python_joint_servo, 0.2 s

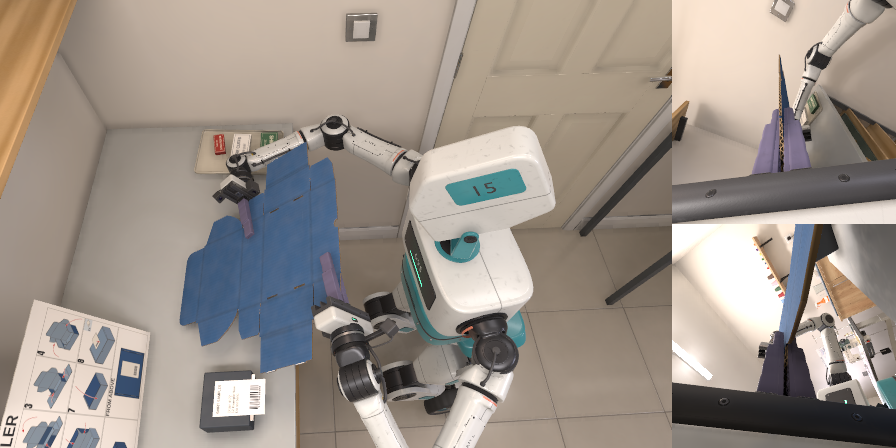R joints 81 54 -88 66 8 82 29, 530 -181 989, -5 99 16, -61 10 -79, 3. L joints 76 48 -38 117 -52 52 -73, 368 7 1140, 1 -99 -13, -60 10 -79, 2. Torso joints 188. Base. Camera 451 433 2005, -12 -50 -86, -98 20 1
right.servo_j([1.420, 0.936, -1.534, 1.149, 0.135, 1.432, 0.504])
right.gripper.move(0.003)
left.servo_j([1.330, 0.845, -0.671, 2.036, -0.905, 0.905, -1.276])
left.gripper.move(0.002)
torso.move(0.188)
base.move(0.000, 0.000, 0.000)

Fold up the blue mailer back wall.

right.servo_j([1.420, 0.912, -1.525, 1.107, 0.109, 1.457, 0.453])
right.gripper.move(0.000)
left.servo_j([1.315, 0.854, -0.678, 2.045, -0.904, 0.898, -1.260])
left.gripper.move(0.000)
